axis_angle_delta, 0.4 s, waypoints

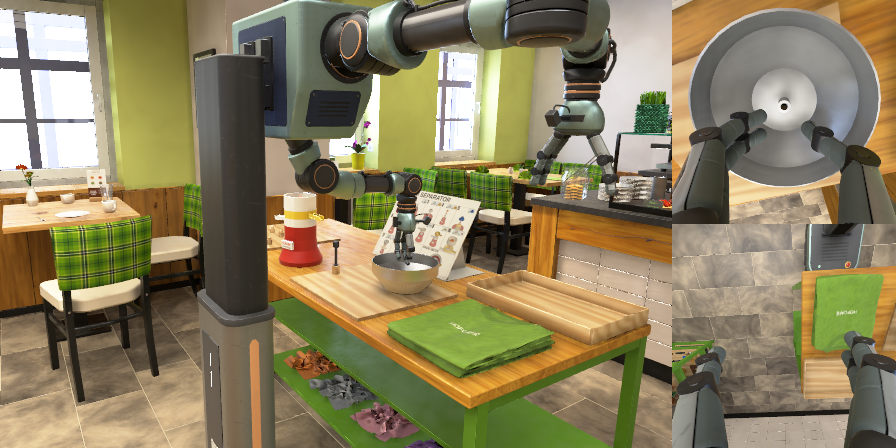R 392 -431 439, 0 0 -100, 0 100 0, 126, tips 0 -75 146, 12 74 147, -12 74 147. L 534 208 118, 0 0 -100, -36 -93 0, 38, tips 0 28 145, 12 -27 147, -12 -27 146. Base. Camera -482 -1002 562, 52 83 -21, 85 -53 0

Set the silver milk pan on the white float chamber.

right rotation: -0.99 -0.12 0.03 0.1
left position: 0.0 0.0 -7.5; rotation: -0.58 0.81 0.00 0.5; gripper: 3.7; thumb: 0.0 -0.1 0.0; index: 0.0 -0.1 0.0; middle: 0.0 0.0 0.0
